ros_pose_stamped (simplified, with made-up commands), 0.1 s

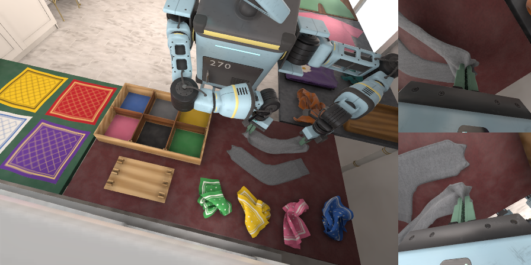R 294 154 99, 0 1 -100, -45 -89 0, 4. L 293 404 99, 0 2 -100, -49 87 2, 3. Base. Camera 785 -43 793, -51 -4 -86, -22 97 9
right_pose: {position: {x: 0.2943, y: 0.1536, z: 0.0987}, orientation: {x: -0.972, y: 0.234, z: 0.003, w: 0.002}}
right_gripper: {position: 0.0038}
left_pose: {position: {x: 0.2926, y: 0.4045, z: 0.0986}, orientation: {x: 0.252, y: -0.968, z: -0.008, w: 0.000}}
left_gripper: {position: 0.0030}
base: {forward: 0.0000, left: 0.0000, turn_left: 0.000}

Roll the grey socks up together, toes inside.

right_pose: {position: {x: 0.3203, y: 0.1535, z: 0.1052}, orientation: {x: -0.972, y: 0.234, z: 0.003, w: 0.002}}
right_gripper: {position: 0.0006}
left_pose: {position: {x: 0.3192, y: 0.4045, z: 0.1047}, orientation: {x: 0.252, y: -0.968, z: -0.009, w: 0.000}}
left_gripper: {position: 0.0007}
base: {forward: 0.0001, left: 0.0000, turn_left: 0.000}
